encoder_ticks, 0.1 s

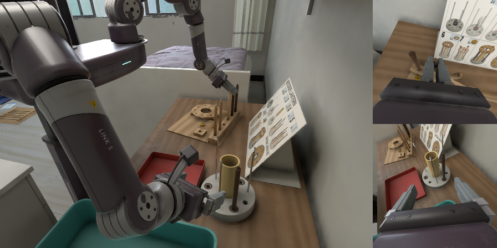R joints 13 58 56 31 -118 -67 -142, 507 -108 226, 5 82 -57, 100 -7 -1, 94. L joints 71 58 48 64 118 45 12, 344 577 176, 73 22 -64, 28 -96 0, 12. Torso joints 909. Base. Camera 666 -402 598, -46 72 -52, 86 51 -4
2200,2713,2690,2397,703,1286,430,94,2853,2705,2593,2778,3386,2556,2180,12,909,0,0,2048

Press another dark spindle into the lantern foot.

2200,2713,2690,2397,703,1286,430,94,2853,2694,2595,2787,3384,2554,2182,0,909,0,0,2048
